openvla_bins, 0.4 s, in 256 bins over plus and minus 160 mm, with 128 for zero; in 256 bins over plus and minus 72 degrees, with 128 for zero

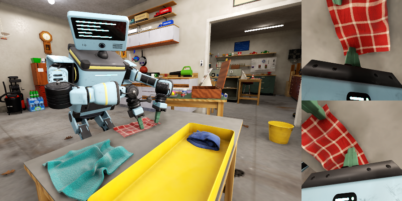R -51 146 799, 27 92 28, 37 17 -92, 0. L 36 127 892, -18 98 9, -36 -15 92, 0. Base. Camera 302, -2 -98 -18

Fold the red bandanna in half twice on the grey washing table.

128 128 128 128 128 128 0 136 126 141 128 128 128 0 128 128 128
